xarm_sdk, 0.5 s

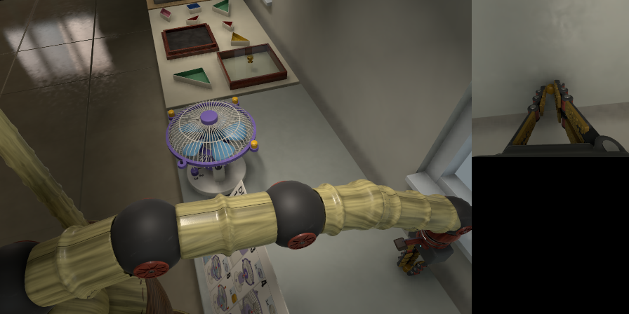R 831 261 787, 3 1 -100, -27 96 0, 17. Base. Camera 415 -142 1684, -10 66 -75, 99 9 -5
arm.set_servo_cartesian([831.5, 260.9, 786.6, -179.9, 1.9, -164.6])
arm.set_gripper_position(109)
base.move(0.0, 0.0, 0.0)

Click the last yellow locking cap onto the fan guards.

arm.set_servo_cartesian([793.5, 270.4, 857.7, -179.9, 1.9, -160.7])
arm.set_gripper_position(46)
